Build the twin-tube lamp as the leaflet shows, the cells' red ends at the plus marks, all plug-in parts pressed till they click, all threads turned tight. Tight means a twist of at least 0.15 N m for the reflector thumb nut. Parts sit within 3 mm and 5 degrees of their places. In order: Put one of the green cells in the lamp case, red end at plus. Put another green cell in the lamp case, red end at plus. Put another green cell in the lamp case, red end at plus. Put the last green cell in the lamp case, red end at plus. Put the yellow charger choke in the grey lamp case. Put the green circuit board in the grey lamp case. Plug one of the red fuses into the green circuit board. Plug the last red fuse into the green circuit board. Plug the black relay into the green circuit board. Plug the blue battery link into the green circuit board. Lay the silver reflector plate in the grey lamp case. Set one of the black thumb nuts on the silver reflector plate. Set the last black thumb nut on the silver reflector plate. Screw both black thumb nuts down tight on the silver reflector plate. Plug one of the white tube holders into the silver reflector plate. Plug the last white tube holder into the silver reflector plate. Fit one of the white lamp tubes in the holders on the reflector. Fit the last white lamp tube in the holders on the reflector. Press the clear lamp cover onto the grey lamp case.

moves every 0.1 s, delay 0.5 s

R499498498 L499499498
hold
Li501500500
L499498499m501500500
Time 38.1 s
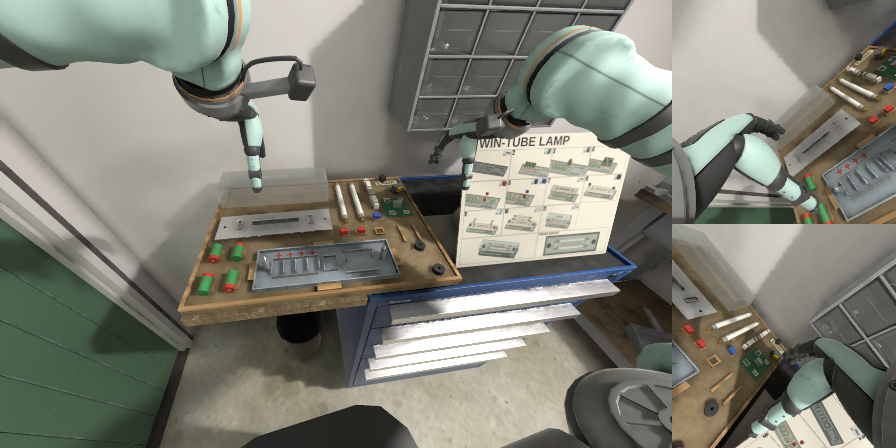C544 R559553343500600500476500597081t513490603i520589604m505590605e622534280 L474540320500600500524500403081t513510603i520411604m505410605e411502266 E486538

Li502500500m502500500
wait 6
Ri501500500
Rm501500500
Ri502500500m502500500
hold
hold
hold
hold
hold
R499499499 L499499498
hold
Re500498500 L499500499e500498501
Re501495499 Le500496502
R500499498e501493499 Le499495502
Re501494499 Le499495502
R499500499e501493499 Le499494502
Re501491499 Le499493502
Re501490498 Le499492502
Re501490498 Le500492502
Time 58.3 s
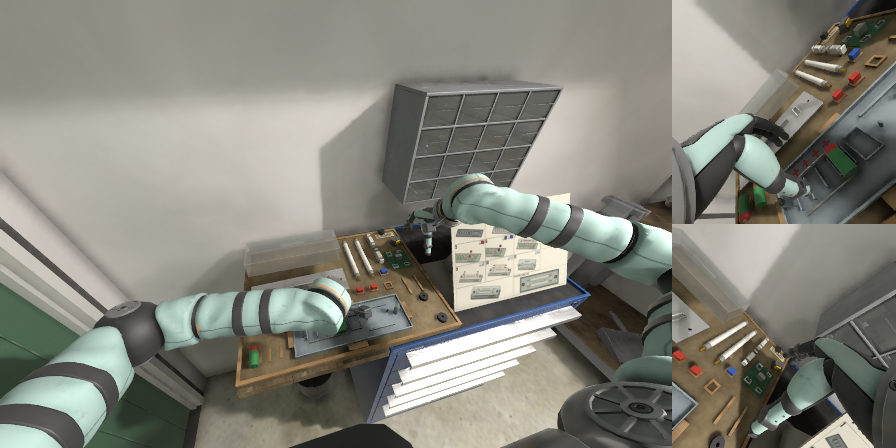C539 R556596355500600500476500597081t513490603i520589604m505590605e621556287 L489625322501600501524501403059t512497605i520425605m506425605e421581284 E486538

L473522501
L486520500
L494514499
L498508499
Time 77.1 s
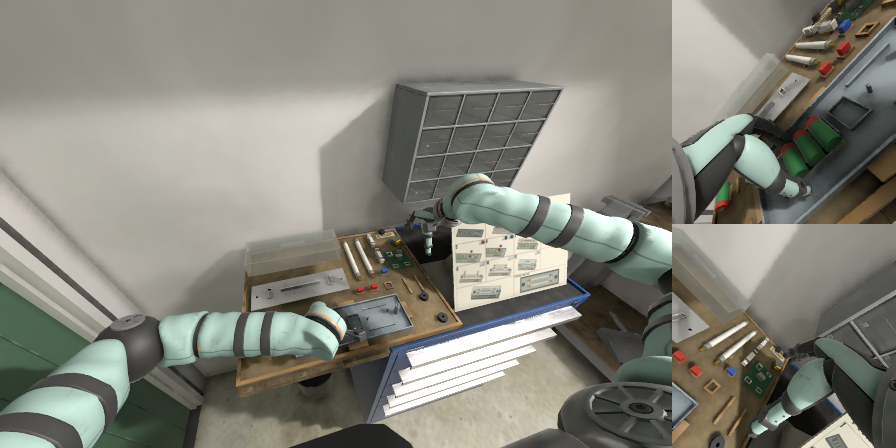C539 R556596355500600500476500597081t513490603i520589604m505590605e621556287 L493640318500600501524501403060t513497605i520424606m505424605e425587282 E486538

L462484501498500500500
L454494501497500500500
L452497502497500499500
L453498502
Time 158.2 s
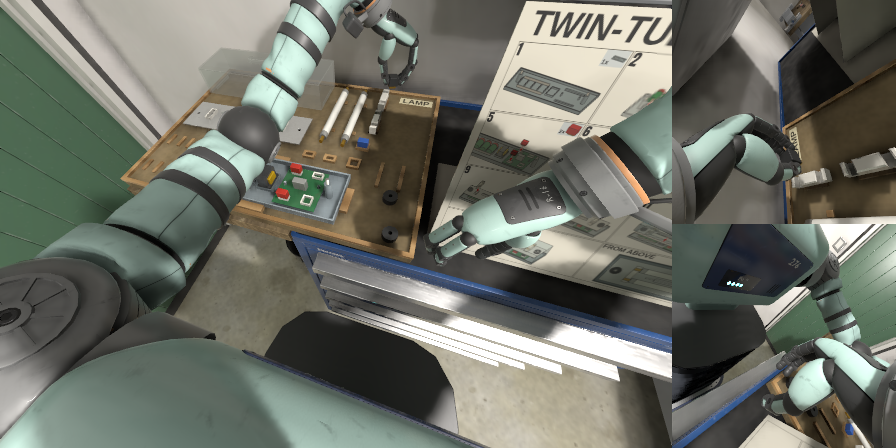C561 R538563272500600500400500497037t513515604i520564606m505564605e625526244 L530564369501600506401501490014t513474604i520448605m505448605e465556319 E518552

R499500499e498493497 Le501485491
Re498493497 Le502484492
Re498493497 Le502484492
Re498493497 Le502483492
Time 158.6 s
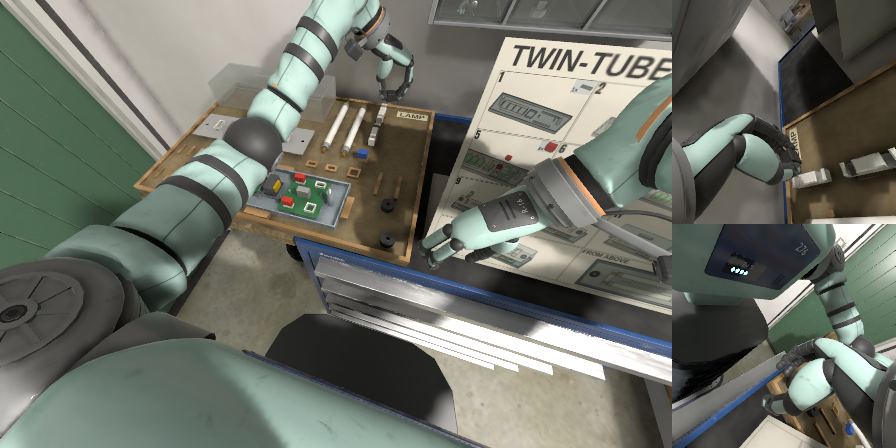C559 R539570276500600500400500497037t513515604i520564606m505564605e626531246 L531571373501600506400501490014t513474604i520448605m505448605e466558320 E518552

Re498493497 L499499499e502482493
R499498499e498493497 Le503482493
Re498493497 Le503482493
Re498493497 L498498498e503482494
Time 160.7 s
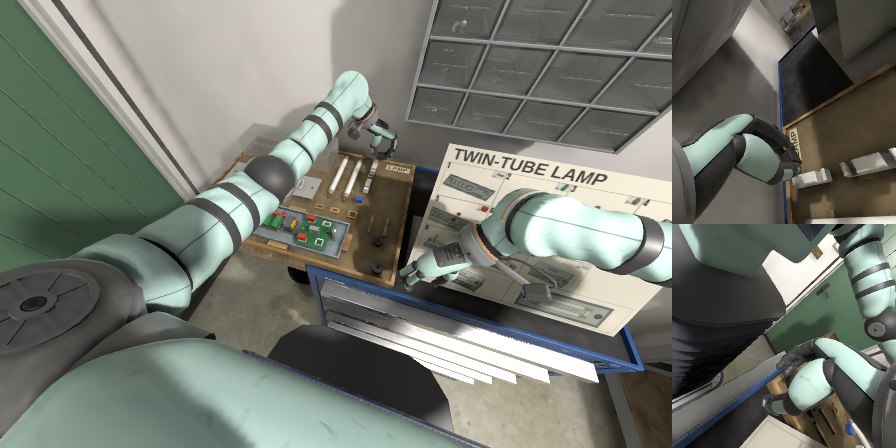C554 R542600286500600500400500497037t513515604i520564606m505564605e627550252 L535601383501600506400501490014t513474604i520448605m505448605e471567321 E518552

Le495485504
hold
hold
hold
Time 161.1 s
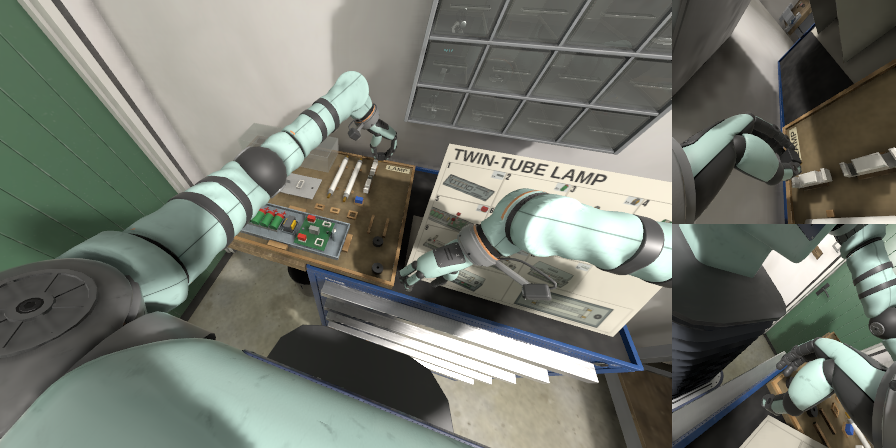C554 R542600286500600500400500497037t513515604i520564606m505564605e627550252 L535601383500600506400501490014t513474604i519448605m505448605e466562324 E518552

L489488483500503499500e471501504
L477480466501506498500
L469486456500508497500
L467493453500509497500
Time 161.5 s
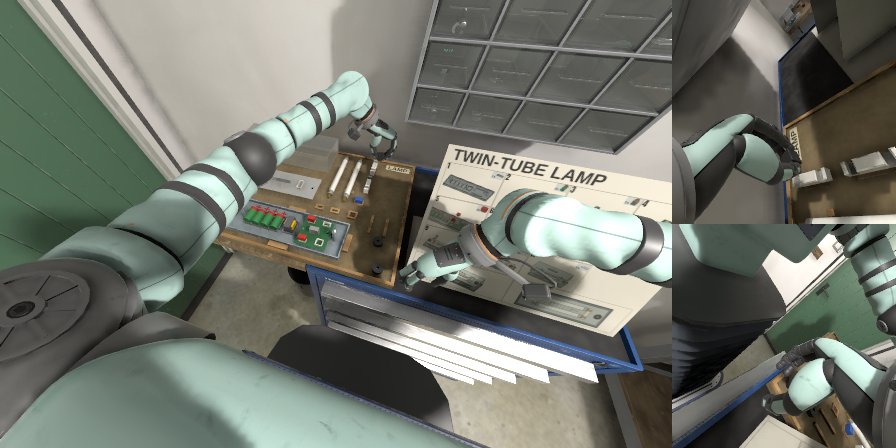C554 R542600286500600500400500497037t513515604i520564606m505564605e627550252 L535601383500600506400501490014t513474604i519448605m505448605e464559325 E518552

L468498452500510498500
L469499453499510498500
L470499453499509498500
L470498453499509498500
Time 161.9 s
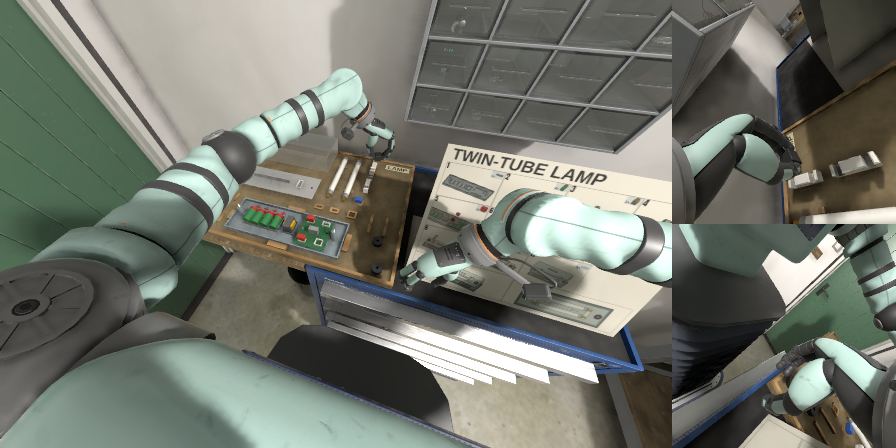C554 R542600286500600500400500497037t513515604i520564606m505564605e627550251 L528596374503600507400503496014t513474604i519448605m505448605e444560326 E518552

L469498453500509498500
L469499453500509498500
L469500453500510498500
L470502454500509498500
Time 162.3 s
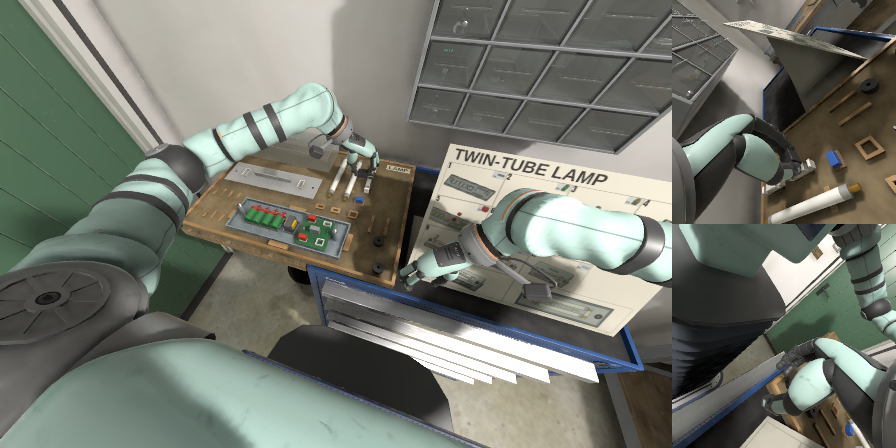C554 R542600286500600500400500497037t513515604i520564606m505564605e627550252 L515595354508599508401507510014t513474604i519448605m505448605e423564321 E518552

L475511461500508498500
L481521470500506499500
L488523481500504500500
L495520491
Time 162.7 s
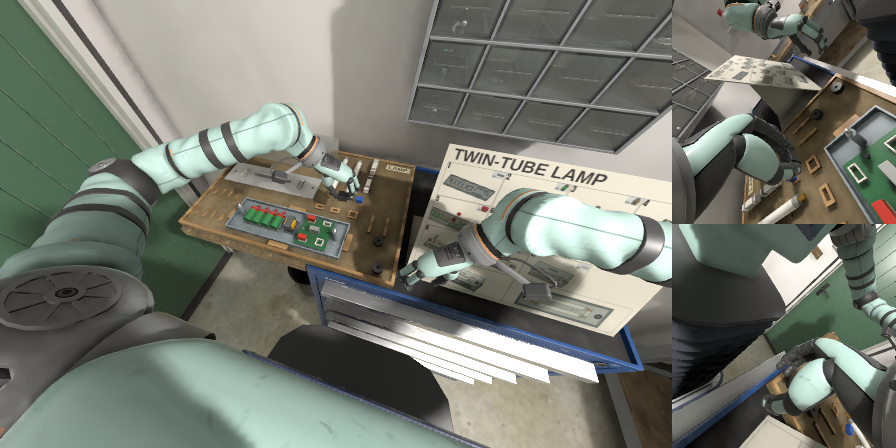C554 R542600286500600500400500497037t513515604i520564606m505564605e627550252 L502595334512599508403510523014t513474604i519448605m505448605e405564312 E518552

L499513496
L500505498
L500500499
hold
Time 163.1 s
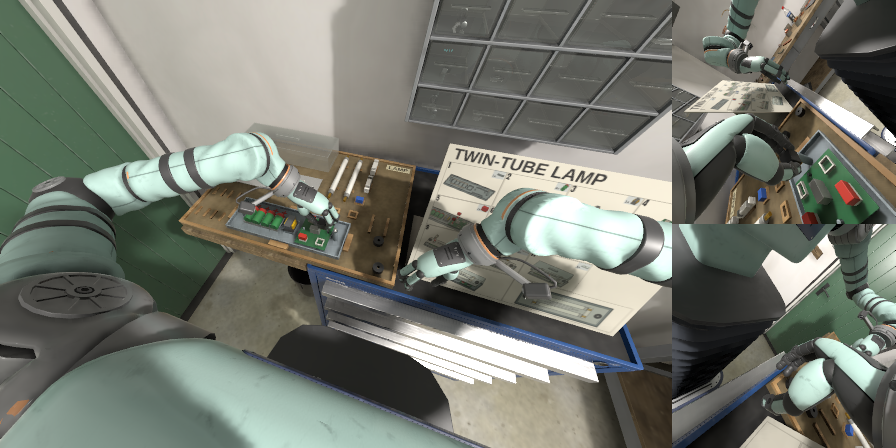C554 R542600286500600500400500497037t513515604i520564606m505564605e627550252 L492602319516598508406512532014t513474604i519448605m505448605e395566303 E518552

hold
hold
hold
hold
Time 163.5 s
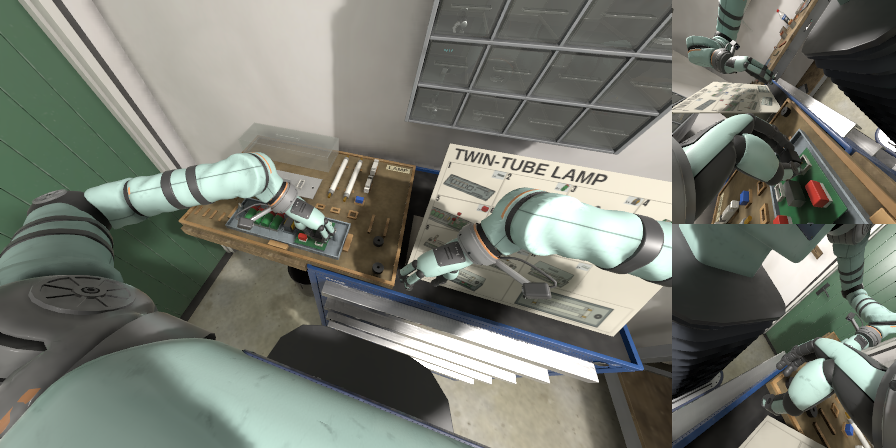C554 R542600286500600500400500497037t513515604i520564606m505564605e627550252 L491607317515599507406512533014t513474604i519448605m505448605e395568301 E518552

hold
L501499500
hold
L501498499
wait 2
L500500498501499502500t500484495i500509497
L499502497501498503500
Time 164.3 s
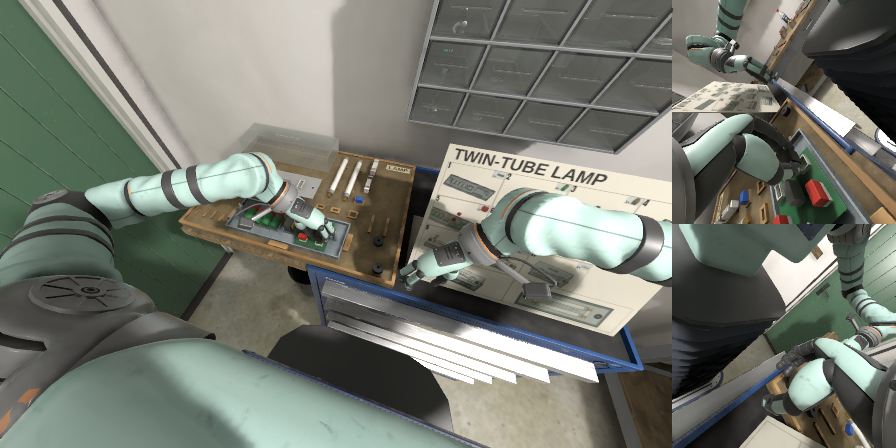C554 R542600286500600500400500497037t513515604i520564606m505564605e627550252 L491607318515599507406512533014t513474604i519448605m505448605e395568302 E518552

L499501497500499502500
L500499498500500501500
L500501499
L500503499
L500502499
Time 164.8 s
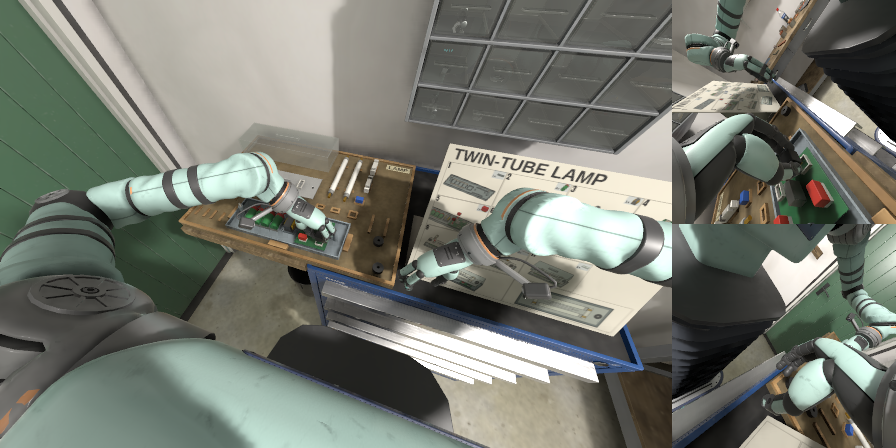C554 R542600286500600500400500497037t513515604i520564606m505564605e627550252 L491608317513599508406510532014t512475604i520448605m505448605e395568302 E518552

L500502499
L500501499
hold
Lt503484495
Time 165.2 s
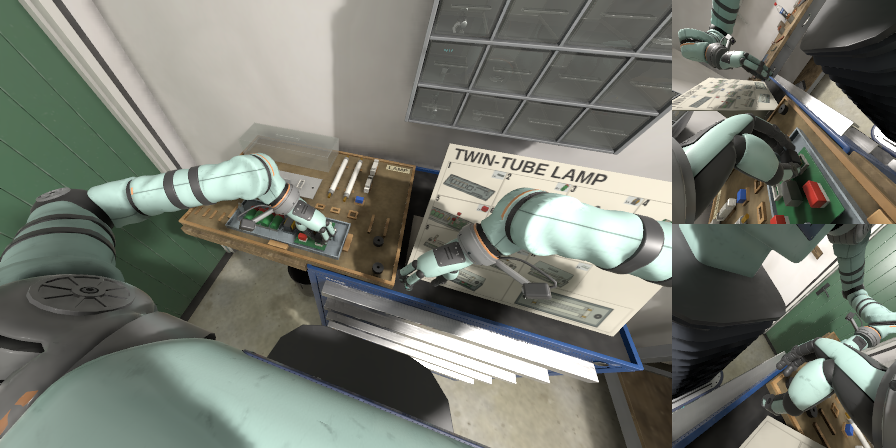C554 R542600286500600500400500497037t513515604i520564606m505564605e627550252 L491609317512599508406509532014t512475604i520449605m505448605e396568302 E518552

hold
hold
L500503499t503481493i498509497m500509496
L500506499t503480493i498510497
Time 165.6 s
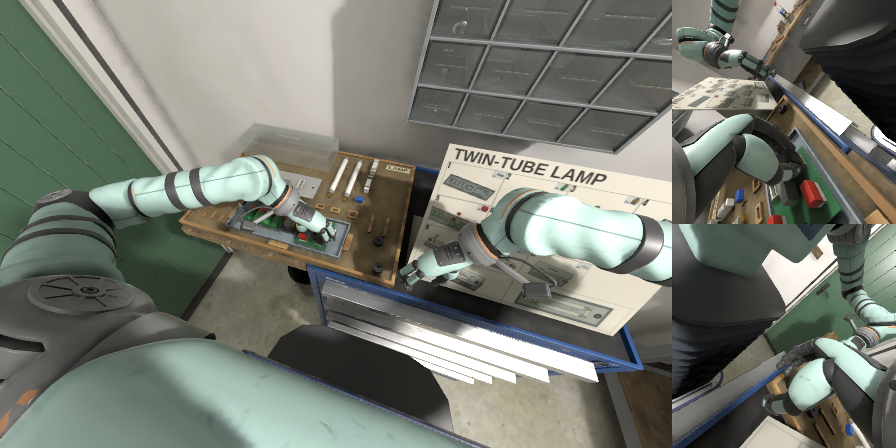C554 R542600287500600500400500497037t513515604i520564606m505564605e627550252 L491609317512599508406509532014t511475604i520449605m505448605e396569302 E518552

L500506499
L500506499
L500506500
L500506500
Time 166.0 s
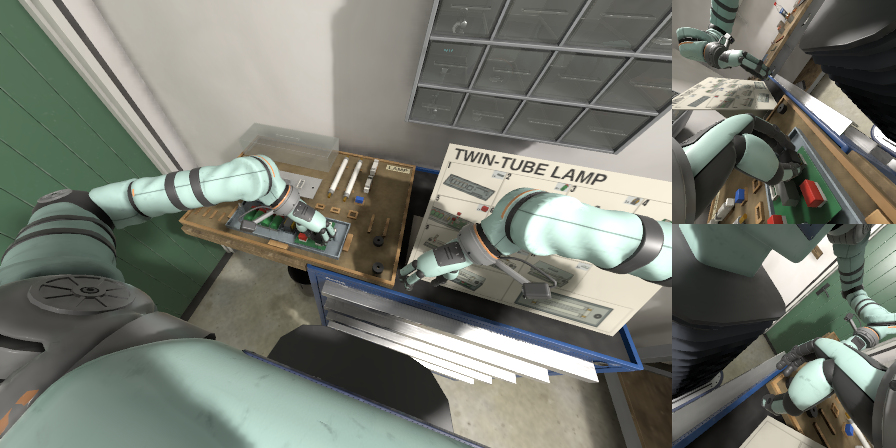C554 R542600286500600500400500497037t513515604i520564606m505564605e627550252 L491609317512599508406509532014t512475604i520449605m505448605e396569302 E518552

hold
hold
L500502499
L500499499
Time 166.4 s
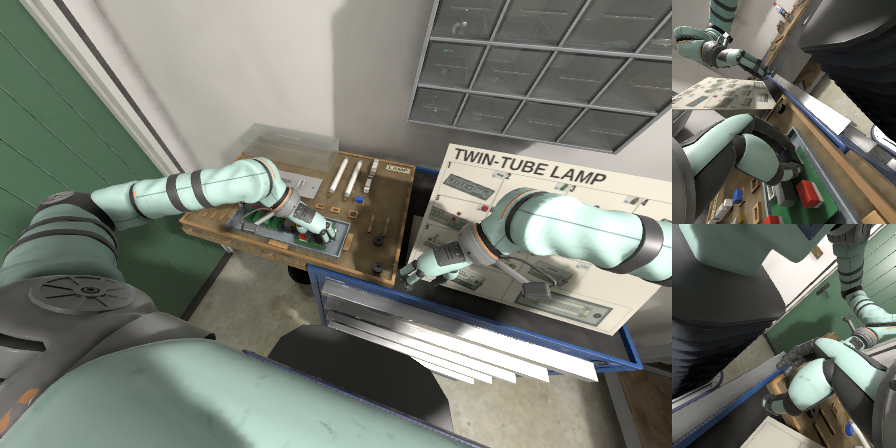C554 R542600287500600501400500497037t513515604i520564606m505564605e627550253 L491611317512599509406509532013t512475604i520449605m506448605e396570302 E518552

L500497499
L500496499
L500496499
L500496499
hold
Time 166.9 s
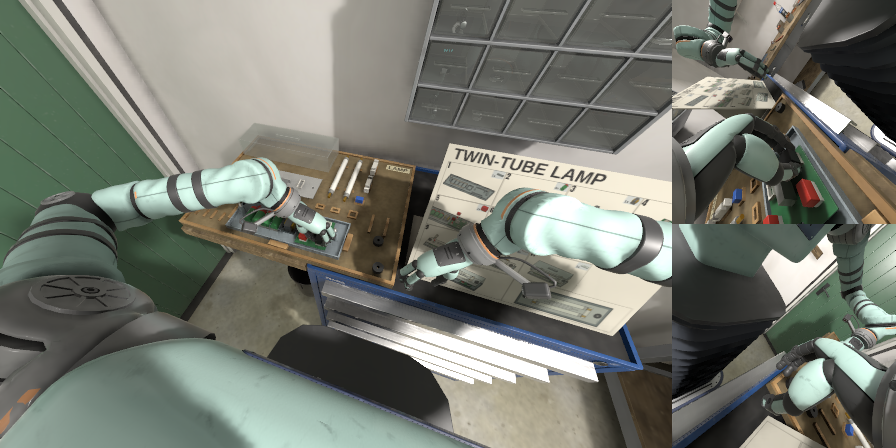C554 R542600287500600500400500497037t513515604i520564606m505564605e627550252 L491610317512599508406509532014t512475604i520449605m506448605e396569302 E518552

hold
hold
L500500499t502489497i499505498m499505498
L500501498t501500500i500501500m500501500
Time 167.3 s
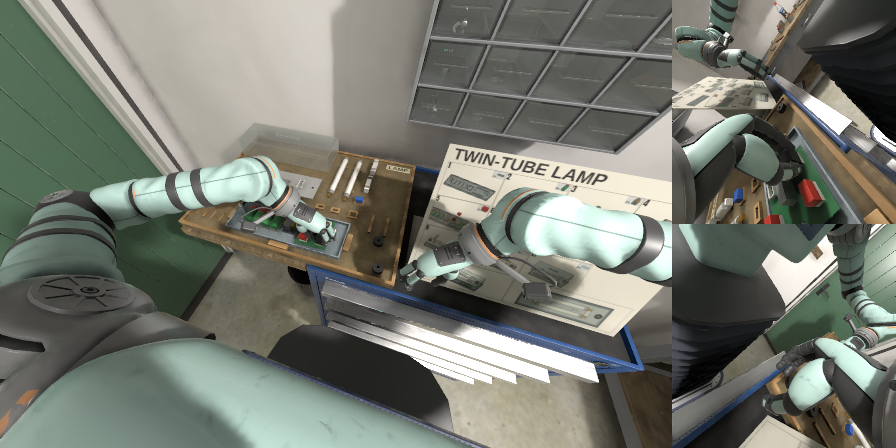C554 R542600286500600500400500497037t513515604i520564606m505564605e627550252 L491610317512599508406509532014t513475604i520449605m506448605e396569302 E518552

Lt500501500i500499500m500499500
Lt500501500i500498500m500498500
L500497499t500501500i500498500m500498500
L500494499t500502500i500497500m500497500
L500489499t500506500i500493500m500494500
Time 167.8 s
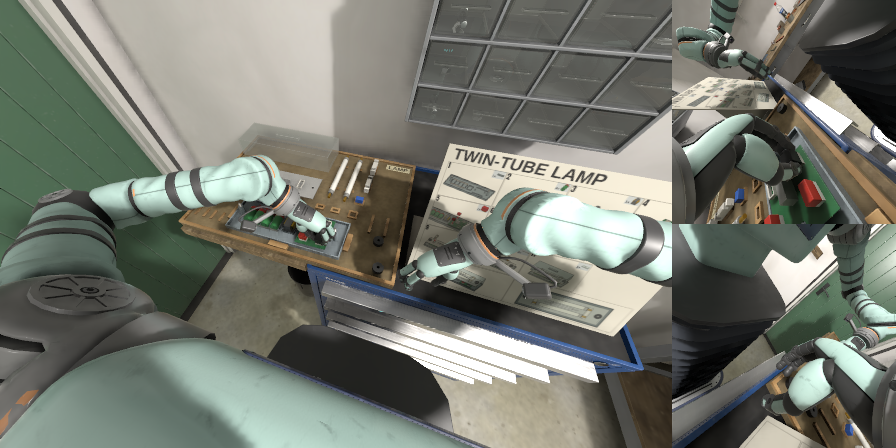C554 R542600286500600500400500497037t513515604i520564606m505564605e627550252 L491610317512599508406509532014t513475605i520448605m506448605e396569302 E518552

L501484500500499500500t500505500
L506475507499493500500
L511469515498485500500
L515477520496477500500
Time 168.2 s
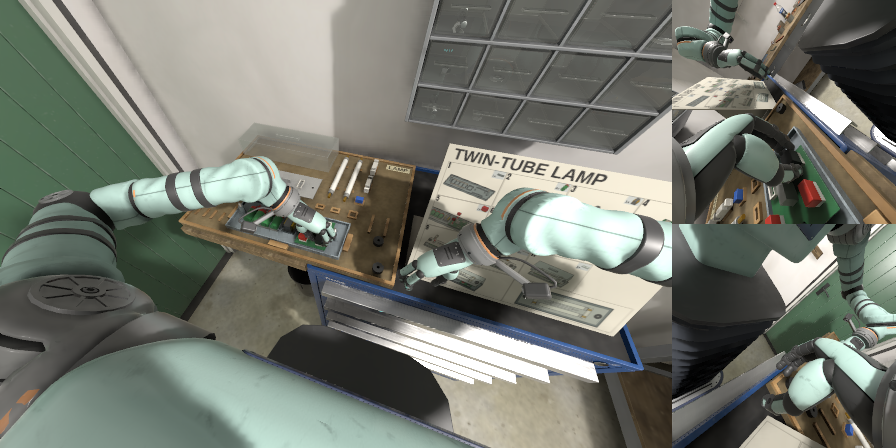C554 R542600286500600500400500497037t513515604i520564606m505564605e627550252 L491609317512599508406509532019t513477605i520446605m506445605e396568302 E518552

L518489522495470500500
L518495523496468500500
L518497523497468500500
L518499523497467500500
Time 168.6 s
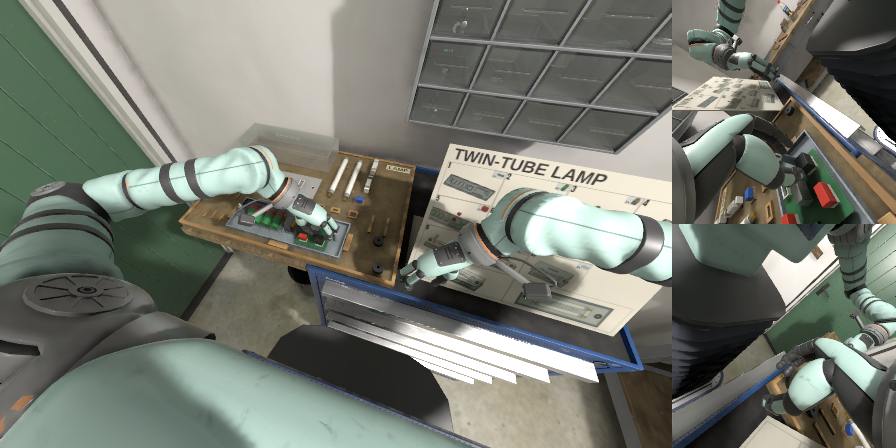C554 R542600286500600500400500497037t513515604i520564606m505564605e627550252 L493601320511599508403509524030t513482605i520440605m506440605e397563306 E518552

L518499523497467501500e528508516
L517499522497467501500
L518499523498467501500
L518500523499467502500
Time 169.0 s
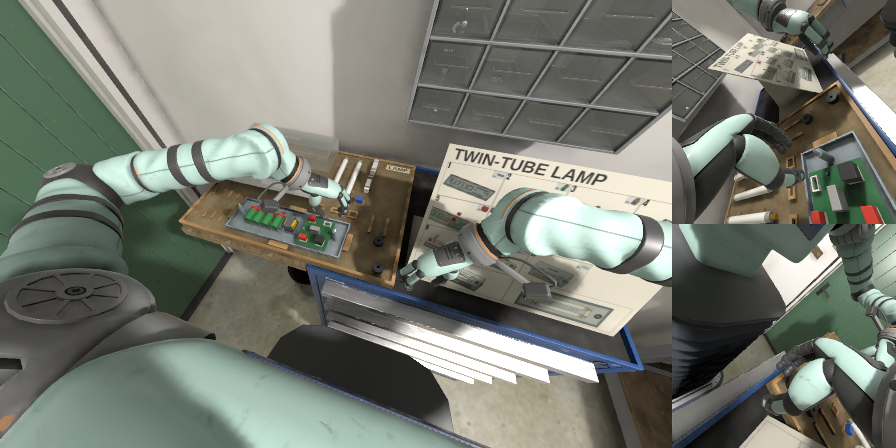C554 R542600286500600500400500497037t513515604i520564606m505564605e627550252 L500596330507600505402508480030t513482605i520439605m506440605e404562312 E518552

L518503523499468502500
L517512521499471502500
L515521518499476502500
L509523512500486501500
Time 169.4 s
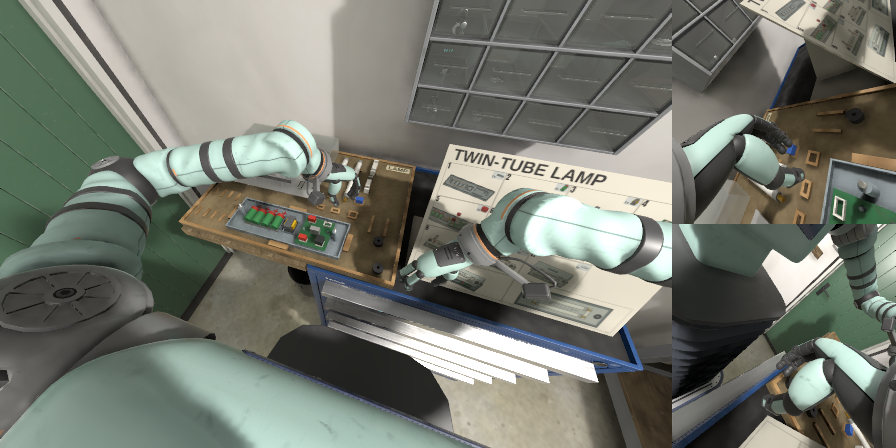C554 R542600286500600500400500497037t513515604i520564606m505564605e627550252 L508597340504600502424504435030t513482605i520439605m506440605e417564319 E518552

L503520505501494501500
L500513501
L499506499
hold
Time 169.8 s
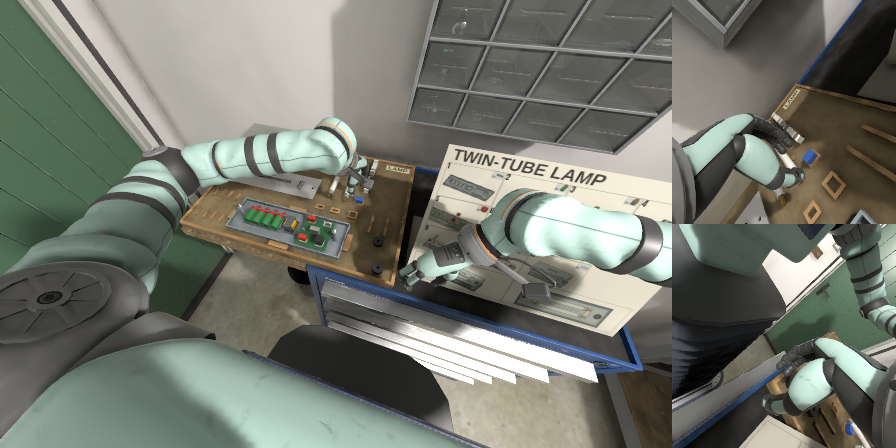C554 R542600286500600500400500497037t513515604i520564606m505564605e627550252 L516601351501600500461500408030t513482605i520439605m506440605e433565324 E518552

hold
L500499499
hold
hold
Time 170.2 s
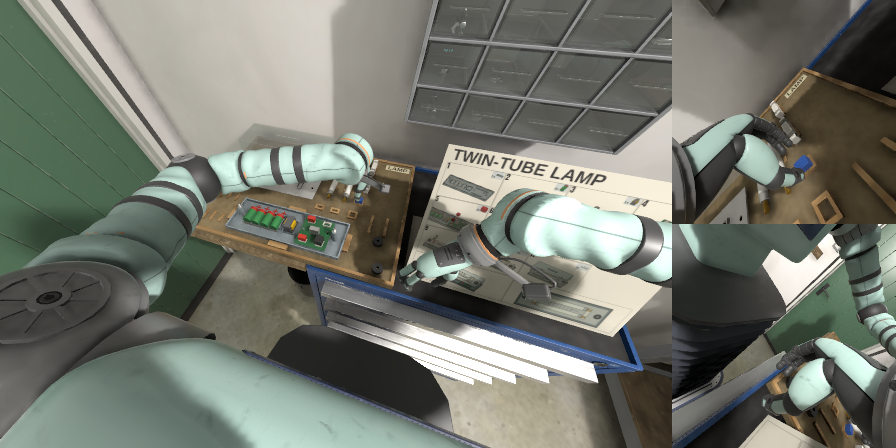C554 R542600286500600500400500497037t513515604i520564606m505564605e627550252 L518608353499600500470500405030t513482605i520439605m506440605e436569323 E518552

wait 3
L498499499
hold
L499498499
hold
hold
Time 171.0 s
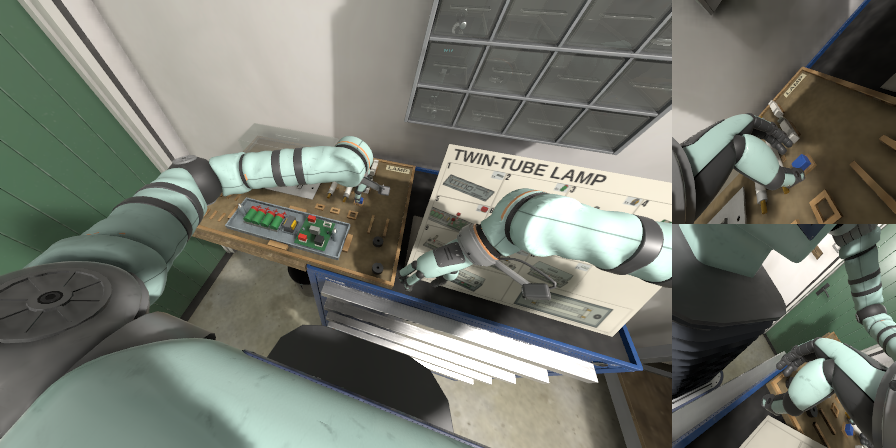C554 R542600286500600500400500497037t513515604i520564606m505564605e627550252 L518609353499600500470500405030t513482605i520439605m506440605e436569323 E518552

L500505497500501499500t500495500i500505500m500505500
L500511496500502499500t500493499i500503500m500503499
L499510497t500496500m500502500
L499506499t500496499i500502499m500502499
L500502499t501490498i500506499m499505499
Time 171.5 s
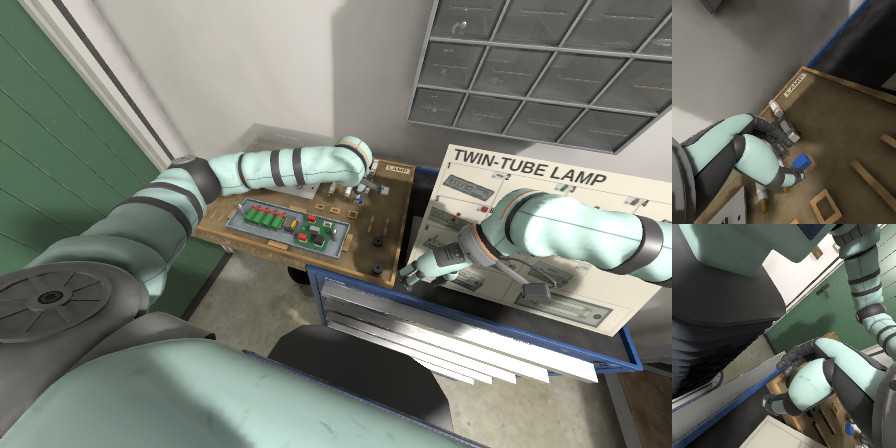C554 R542600286500600500400500497037t513515604i520564606m505564605e627550252 L517609353499600500470500405030t513482605i520439605m506440605e436569323 E518552

L500500499t500499500i500501500m500501500
Lt501494498i500503499m500503499
Lt499505501i500498501m500498501
L499498499t500501501i500501501m500501501
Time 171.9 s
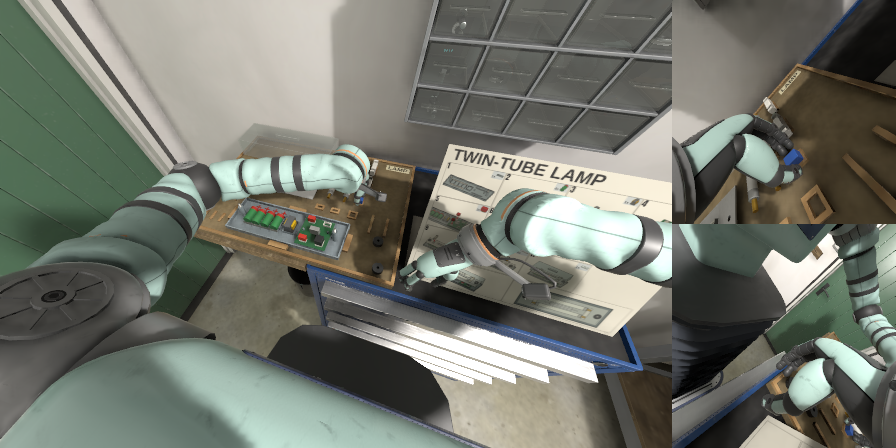C554 R542600286500600500400500497037t513515604i520564606m505564605e627550252 L517613353500600500468500405021t513477604i520443605m506443605e435572322 E518552

Lt499500502i500503501m500503501
Lt500497501i500505500m500505500
Lt500495500i500506500m500505500
Li500506500m500505500
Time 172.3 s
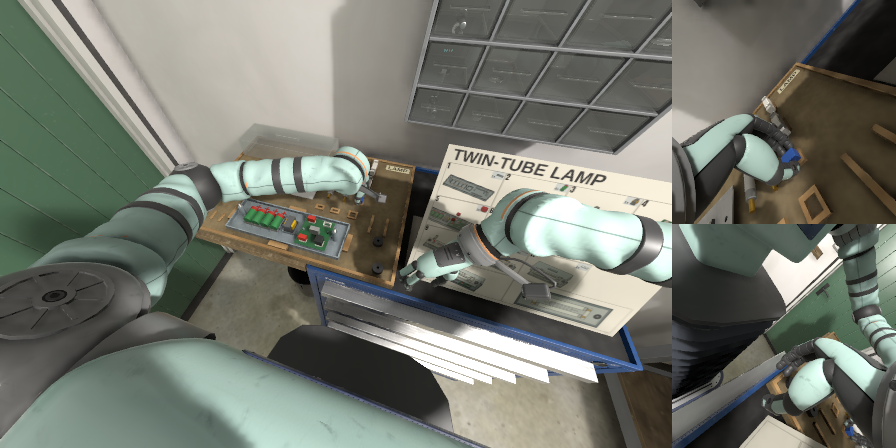C554 R542600286500600500400500497037t513515604i520564606m505564605e627550252 L518614353500600500468500405013t513472603i520446605m505446604e435572322 E518552

Lt500495498i500502499m500502499
Lt501489496i499504497m500504497
Lt502483493i498507496m499506496
Lt502482494i498508497m499507497
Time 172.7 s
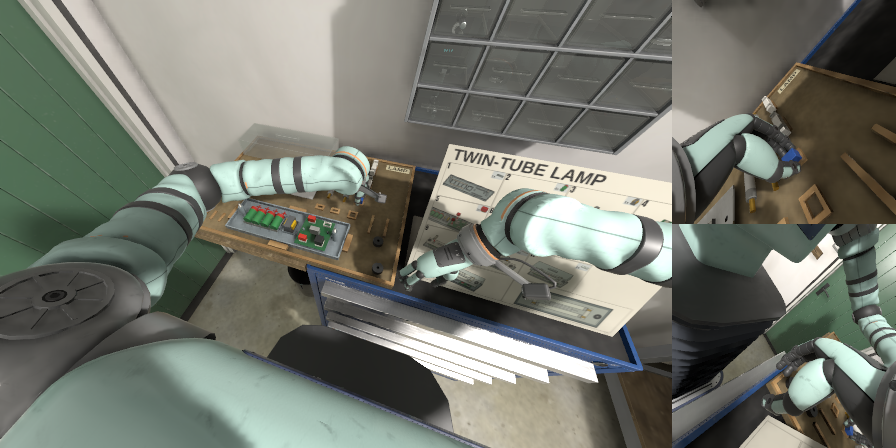C554 R542600286500600500400500497037t513515604i520564606m505564605e627550252 L517614353500600500468500405011t513472605i520449606m505449606e435572322 E518552

Lt502484494
hold
Li499509497m500508496
hold
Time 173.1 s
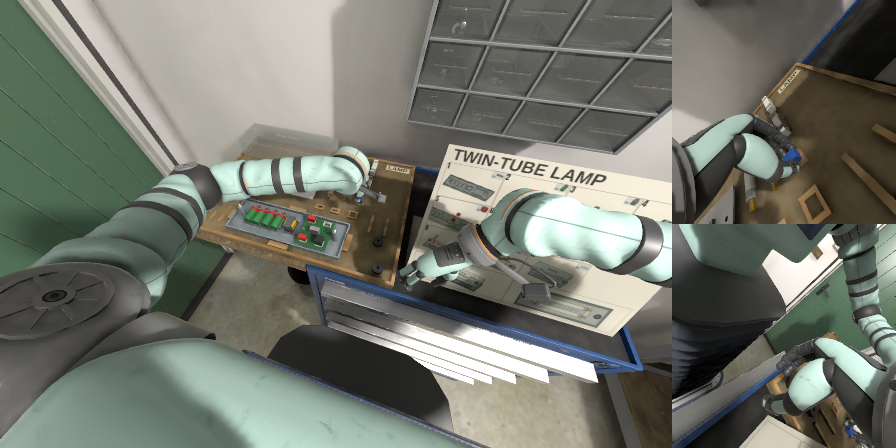C554 R542600286500600500400500497037t513515604i520564606m505564605e627550252 L517614353500600500468500405008t513471604i520450605m506450605e435572322 E518552

L499497499
L499492499
L498487497
L490484489
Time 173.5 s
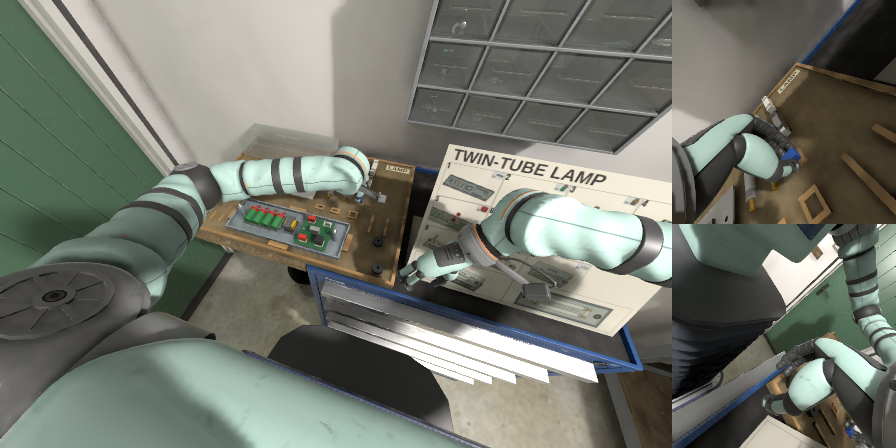C554 R542600286500600500400500497037t513515604i520564606m505564605e627550252 L517614353500600500468500405008t513470604i520449605m505450605e435572322 E518552

L479483479
L472489472
L468495468
L467497468
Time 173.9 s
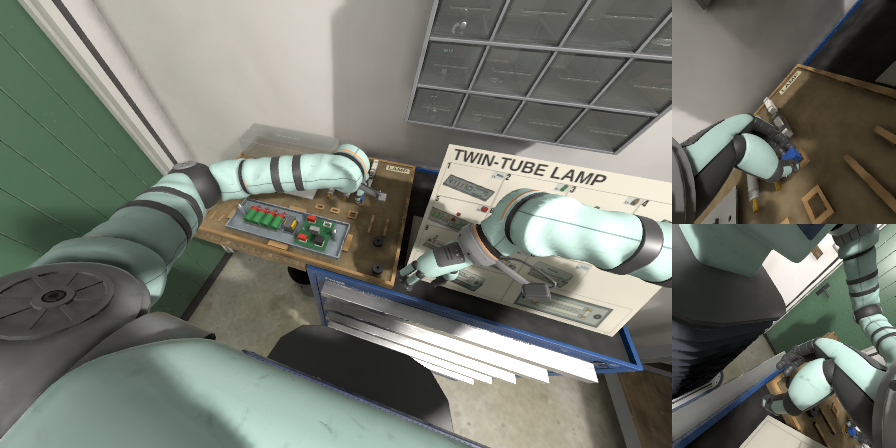C554 R542600286500600500400500497037t513515604i520564606m505564605e627550252 L517611352500600500468500405008t513470604i520450605m506450605e435571323 E518552

L470499470
L478501477
L486503485499499501500
L493503493
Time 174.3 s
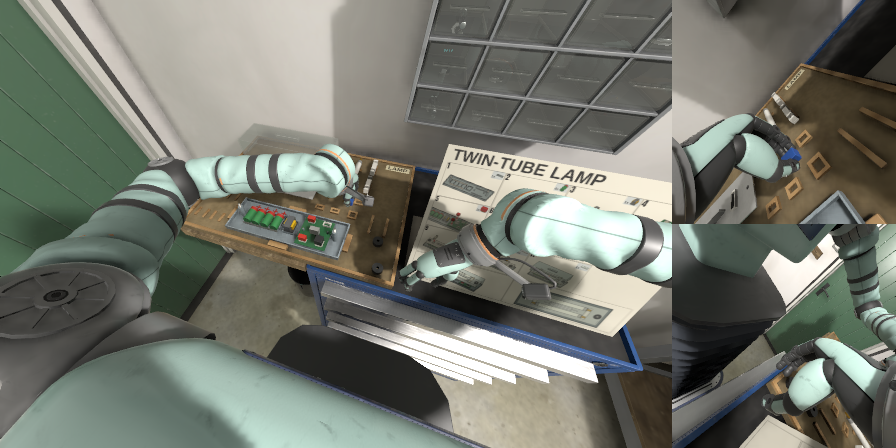C554 R542600286500600500400500497037t513515604i520564606m505564605e627550252 L506606341501600501468501405008t513470604i520450605m506450605e423568320 E518552

L498502498
L500501499499500500500
hold
hold
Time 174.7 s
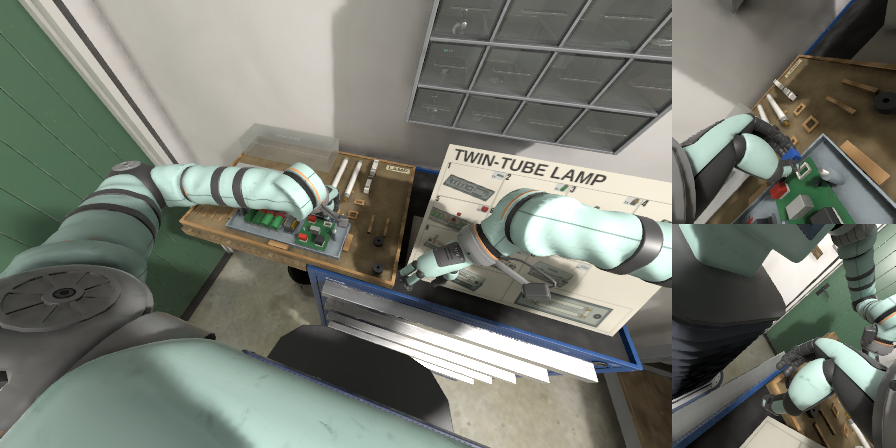C554 R542600286500600500400500497037t513515604i520564606m505564605e627550252 L496607332501600501468501405008t513470604i520450605m506450605e414567317 E518552

hold
hold
L499500498
L499502497501501501500
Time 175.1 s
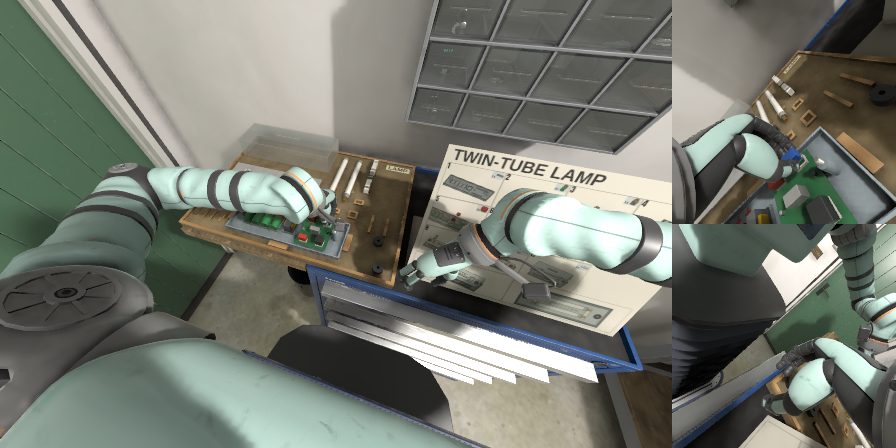C554 R542600286500600500400500497037t513515604i520564606m505564605e627550252 L496608331500600500469500405008t513470604i520450605m506450605e414567316 E518552

L499503498
L500504499
L500503499
hold
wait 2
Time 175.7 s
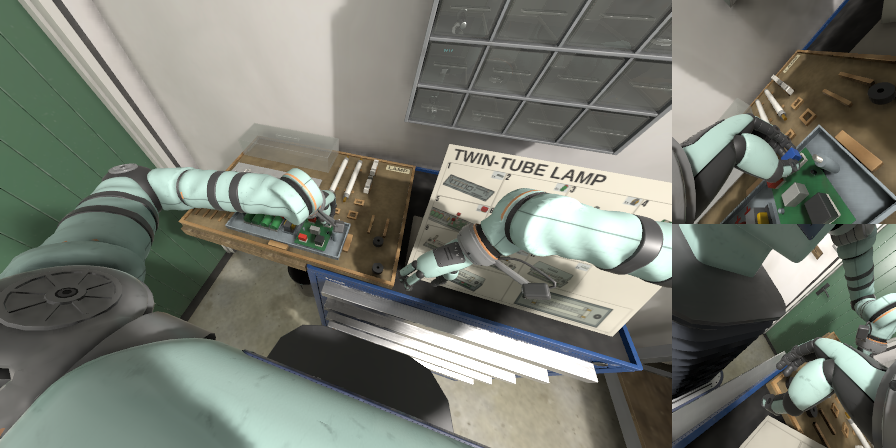C554 R542600286500600500400500497037t513515604i520564606m505564605e627550252 L496609331499600500468500405008t513470604i520450605m506450605e413568316 E518552

hold
L500501498t501482493i498510496m499509496
L500504498t501481493
L499504499
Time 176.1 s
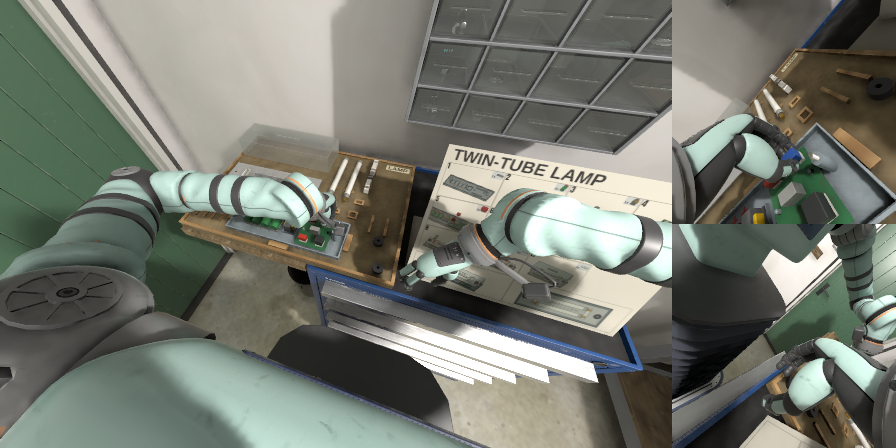C554 R542600286500600500400500497037t513515604i520564606m505564605e627550252 L496610331499600500468500405008t513470604i520450605m506450605e413569316 E518552

L499505499
L499506499t502481493
L499506499
hold
hold
